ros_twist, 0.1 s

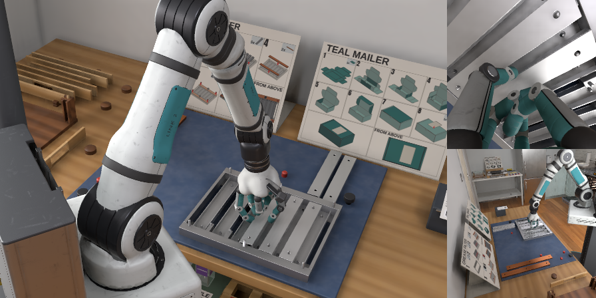R 471 147 841, 10 -13 -99, -56 81 -16, 35, tips 0 -22 148, -20 7 92, 15 22 148, -15 22 148, 14 4 119. Base. Camera -183 -720 1833, 42 69 -59, 87 -50 4

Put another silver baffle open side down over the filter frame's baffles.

twist: {linear: {x: 0.000, y: 0.000, z: 0.000}, angular: {x: 0.00, y: 0.00, z: 0.00}}
gripper: {position: 0.020}
thumb: {thumb_x: 0.000, thumb_y: 0.000, thumb_z: 0.000}
index: {index_x: 0.000, index_y: 0.000, index_z: 0.000}
middle: {middle_x: 0.000, middle_y: 0.000, middle_z: 0.000}
ring: {ring_x: 0.000, ring_y: 0.000, ring_z: 0.000}
little: {little_x: 0.000, little_y: 0.000, little_z: 0.000}
cmd_vel: {linear: {x: 0.000, y: 0.000}, angular: {z: 0.00}}
